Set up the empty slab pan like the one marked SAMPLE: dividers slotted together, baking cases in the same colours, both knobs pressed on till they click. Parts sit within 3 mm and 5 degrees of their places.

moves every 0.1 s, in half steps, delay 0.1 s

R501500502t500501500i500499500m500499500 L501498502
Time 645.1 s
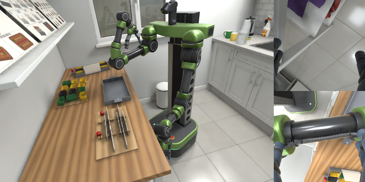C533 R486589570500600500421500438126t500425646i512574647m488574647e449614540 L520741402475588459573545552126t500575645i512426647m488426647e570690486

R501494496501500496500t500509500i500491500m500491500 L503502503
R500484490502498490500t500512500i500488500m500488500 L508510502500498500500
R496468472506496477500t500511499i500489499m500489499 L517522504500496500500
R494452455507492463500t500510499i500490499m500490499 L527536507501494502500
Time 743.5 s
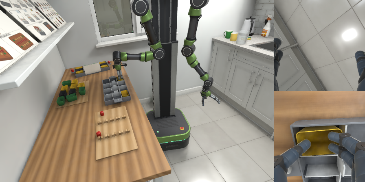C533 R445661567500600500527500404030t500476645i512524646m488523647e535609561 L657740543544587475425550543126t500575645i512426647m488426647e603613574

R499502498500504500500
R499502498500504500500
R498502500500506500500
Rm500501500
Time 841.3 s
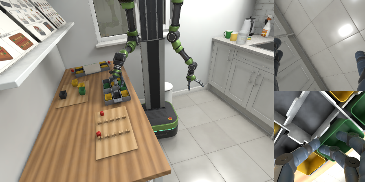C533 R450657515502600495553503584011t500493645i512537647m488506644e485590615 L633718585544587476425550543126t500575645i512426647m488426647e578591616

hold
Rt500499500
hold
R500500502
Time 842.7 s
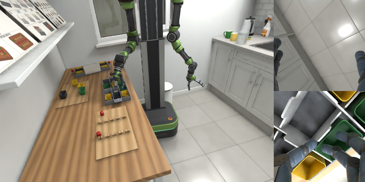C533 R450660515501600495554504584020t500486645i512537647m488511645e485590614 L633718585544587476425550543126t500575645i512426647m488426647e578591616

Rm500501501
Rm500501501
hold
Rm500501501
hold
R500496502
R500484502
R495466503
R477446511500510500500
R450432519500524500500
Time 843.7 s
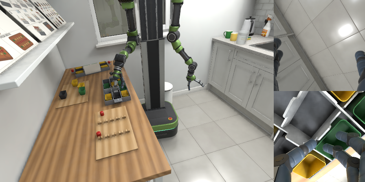C533 R450658515501600495554504584021t500486645i512537647m488513647e485590615 L633718585544587476425550543126t500575645i512426647m488426647e578591616

R413440535502542499500
R382454545502556499500
R362472553505566497500
R355482555504570499500
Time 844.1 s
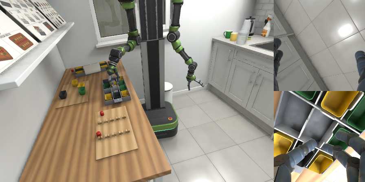C533 R439648520501600495569503573021t500486645i512537647m488513647e487590613 L633718585544587475425550543126t500575645i512426647m488426647e578591616

R352490557504570499500
R352494557504570499500
R350496558504570499500
R350496558504572501500
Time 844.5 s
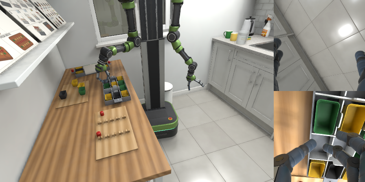C533 R415646528502600496591500541021t500486645i512537647m488513647e485591605 L633718585544587475425550543126t500575645i512426647m488426647e578591616

R350496558504572501500
R350496556504572501500
R352496557504572501500
R352496557504570501500
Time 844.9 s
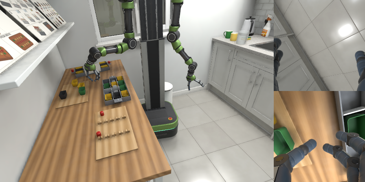C533 R387646539501600497600499496021t500486645i512537647m488513647e470591592 L633718585544587475425550543126t500575645i512426647m488426647e578591616

R357500556504568501500
R359504554504566501500
R370514551504562501500
R386520546503556503500
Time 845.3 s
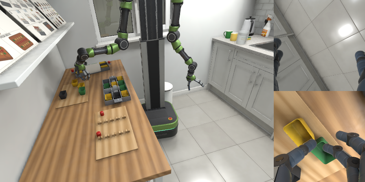C533 R366646547501600498593498463021t500486645i512537647m488513647e456588585 L633718585544587475425550543126t500575645i512426647m488426647e578591616

R417528535503542503500
R447530522503526503500
R475524510501512502500
hold
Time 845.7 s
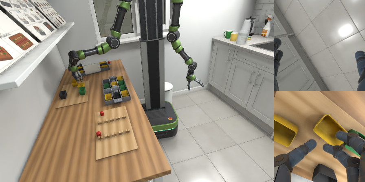C533 R350651553500600500579500439021t500486645i512537647m488513647e440580580 L633718585544586475425550543126t500575645i512426647m488426647e578591616

L502500500
R501498502
R501498502500500500500
hold
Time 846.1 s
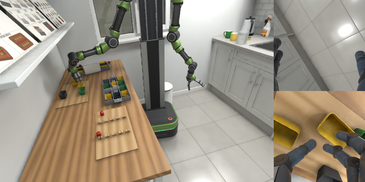C533 R349652553500600500578500438021t500486645i512537647m488513647e439580580 L633718585544586476425550543126t500575645i512426647m488426647e578591616

Ri500488501m500510500
Ri500489501
Ri500489500m500511500
Ri500488499m500512500
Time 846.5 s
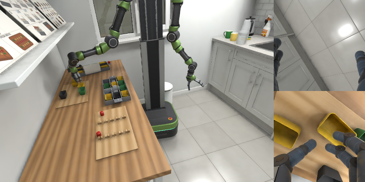C533 R349652553500600500578500438021t500486645i512529648m488519647e439580579 L633718585544586476425550543126t500575645i512426647m488426647e578591617

Ri500488499m500512500
Ri500489499m500512500
hold
hold
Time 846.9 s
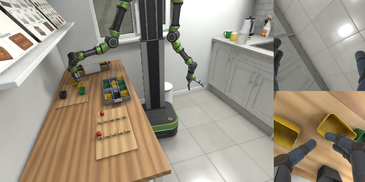C533 R349652553500600500578500438021t500486645i512516647m488533647e439580579 L633718585544586476425550543126t500575645i512426647m488426647e578591617

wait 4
R503496503
hold
hold
R503498503
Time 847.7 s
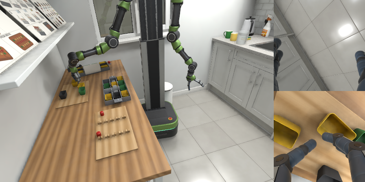C533 R349652553500600500578500438021t500486645i512513647m488537647e439580580 L633718585544586476425550543126t500575645i512426647m488426647e578591617

hold
hold
R503514503
R505530503
R505542503
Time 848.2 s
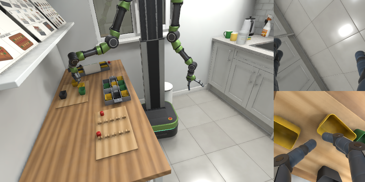C533 R349654554500600500578500438021t500486645i512513647m488537647e439580580 L633718585544586476425550543126t500575645i512426647m488426647e578591617

R505542503
R503530503
hold
hold
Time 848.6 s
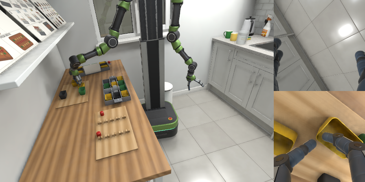C533 R350660554500600500578500438021t500486645i512513647m488537647e438580579 L633718585544586476425550543126t500575645i512426647m488426647e578591617

hold
Rt500502501i500496499
hold
Ri500496499
Rt500503500i500496499
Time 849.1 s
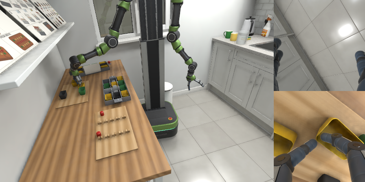C533 R350660554500600500578500438018t500488646i512509646m488537647e438580579 L633718585544586476425550543126t500575645i512426647m488426647e578591616

Rt500504499i500496498
Rt500504499i500496498
Ri500496498
Ri500496498
Rt500502499
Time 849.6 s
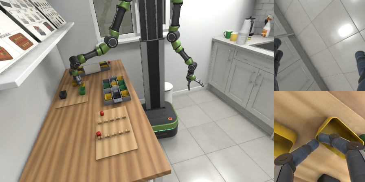C533 R350660554500600500578500438013t500491645i512506644m488537647e438580579 L633718585544586476425550543126t500575645i512426647m488426647e578591616

Rt500503499
Rt500504499
Rt500504498
hold
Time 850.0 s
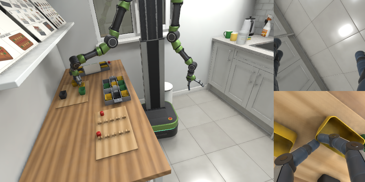C533 R350660554500600500578500438011t500492645i512505644m488537647e438580579 L633718585544586476425550543126t500575645i512426647m488426647e578591617

hold
R502480500
R502460500
R502432500
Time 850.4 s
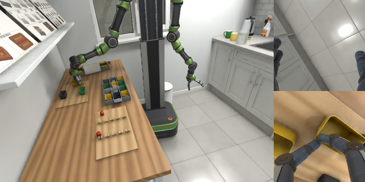C533 R350659554500600500578500438011t500493644i512506644m488537647e439580579 L633718585544586476425550543126t500575645i512426647m488426647e578591616

R510414500
R540410487500498500500
R579420472502496500500
R618442457502494499500
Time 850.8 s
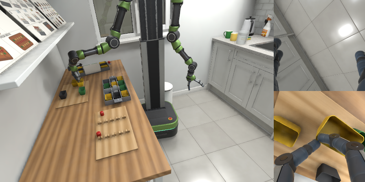C533 R351648553499600500578501438011t500493644i512506644m488537647e442582581 L633718585544586476425550543126t500575645i512426647m488426647e578591616

R639462445504494499500
R650478442504494499500
R652488440504492501500
R654494441502492500500
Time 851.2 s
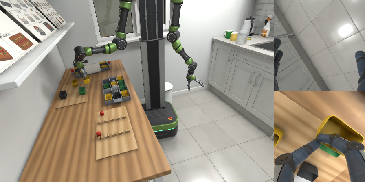C533 R371640545499600502580502441011t500493644i512506644m488537647e457587583 L633718585544587476425550543126t500575645i512426647m488426647e578591616

R654496441502492499500
R654496443502492499500
R652498442502492499500
R650502444502492499500
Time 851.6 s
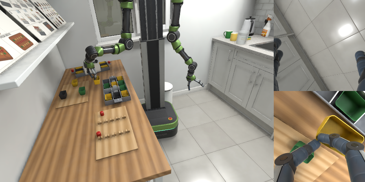C533 R396639535498600504583504444011t500493644i512506644m488537647e469590587 L633718585544587476425550543126t500575645i512426647m488426647e578591617

R643506444504494499500
R634514448504494499500
R620524453502494499500
R590532466
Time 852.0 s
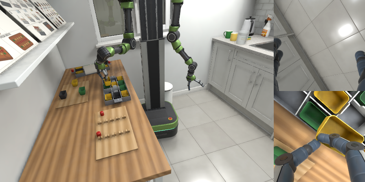C533 R422640524497600506585505448011t500493644i512506644m488537647e476591590 L633718585544587476425550543126t500575645i512426647m488426647e578591617

R560536480
R531528491
hold
hold
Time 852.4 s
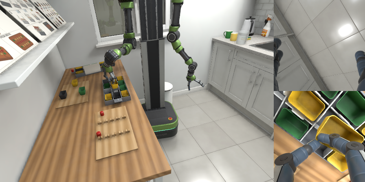C533 R432645521498600506586505449011t500493644i512506644m488537647e477591590 L633718585544587476425550543126t500575645i512426647m488426647e578591617

hold
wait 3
R500500502
R498500501
hold
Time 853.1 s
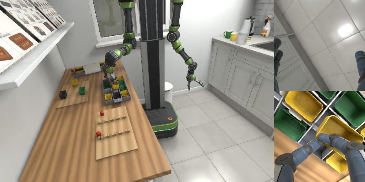C533 R433645521498600506586505449011t500493644i512506644m488537647e477591590 L633718585544587476425550543126t500575645i512426647m488426647e578591617

hold
hold
R500504502503504495500
R499512504506508491500
R497532503507510489500
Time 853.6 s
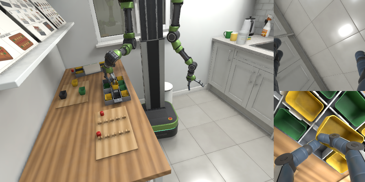C533 R432646521499600506586504449011t500493644i512506644m488537647e477591590 L633718585544587476425550543126t500575645i512426647m488426647e578591617

R500548502
R500560502503504497500
R500558502
R500548502
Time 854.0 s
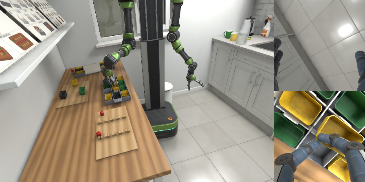C533 R432654521504599510584502445011t500493644i512506644m488537647e475591586 L633718585544587476425550543126t500575645i512426647m488426647e578591617

R501534502
R501520502
hold
hold
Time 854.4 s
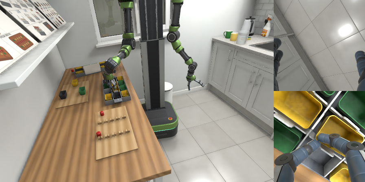C533 R432659521504599510584502445011t500493644i512506644m488537647e475591585 L633718585544587476425550543126t500575645i512426647m488426647e578591617

hold
hold
Rt500498500i500502500
hold
hold
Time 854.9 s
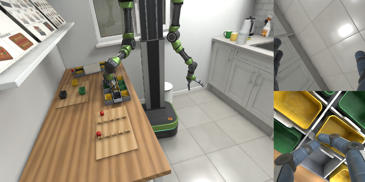C533 R432660521504599510584502445012t500493644i512506644m488537647e475591585 L633718585544587476425550543126t500575645i512426647m488426647e578591617

Rt500498500i500502500
Rt500497500i500503500
Rt500496501i500503501
Rt500496501i500503501
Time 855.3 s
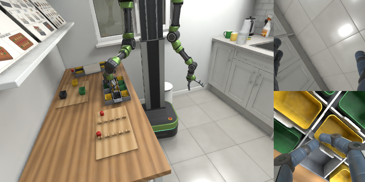C533 R432660521504599510584502445015t500490644i512509644m488537647e475591585 L633718585544587476425550543126t500575645i512426647m488426647e578591617

hold
Ri500501501
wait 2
R500480502i500501501
R495462503
R469440507i500501501
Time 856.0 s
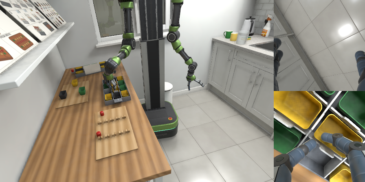C533 R432659521504599510584502445021t500486645i512512646m488537647e475591586 L633718585544587476425550543126t500575645i512426647m488426647e578591617

R435430513498498501500
R392438519496498501500
R363454522493498502500
R343474526493498502500
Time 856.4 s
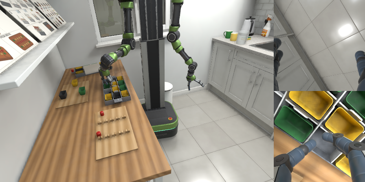C533 R421648522503600508584502446021t500486645i512513647m488537647e472590585 L633718585544587476425550543126t500575645i512426647m488426647e578591617

R337484528495498503500
R334490530495496503500
R335494528495496505500
R339498529493496504500
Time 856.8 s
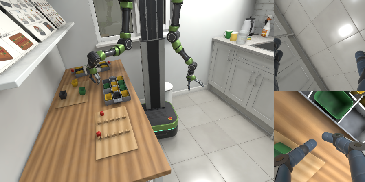C533 R397646526503600505585500447021t500486645i512513647m488537647e465589581 L633718585544587476425550543126t500575645i512426647m488426647e578591617

R343502526493498504500
R352512526493498504500
R367520523495498505500
R401530519
